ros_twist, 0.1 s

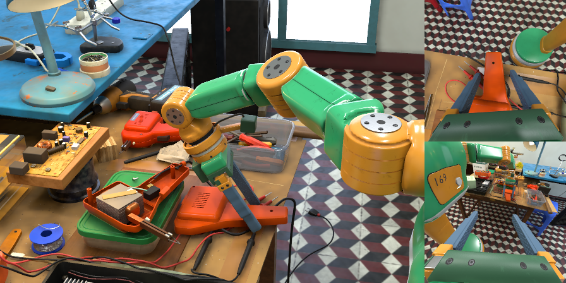R 300 -92 867, -17 91 -38, 98 18 0, 80. L 329 365 659, 6 -50 -86, -98 -19 5, 68. Camera -532 213 1280, 85 22 -48, 23 -97 -3

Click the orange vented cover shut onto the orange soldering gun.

right_twist: {linear: {x: 0.000, y: 0.000, z: 0.000}, angular: {x: 0.00, y: 0.00, z: 0.00}}
right_gripper: {position: 0.080}
left_twist: {linear: {x: 0.004, y: 0.002, z: -0.004}, angular: {x: 0.00, y: 0.00, z: 0.00}}
left_gripper: {position: 0.041}
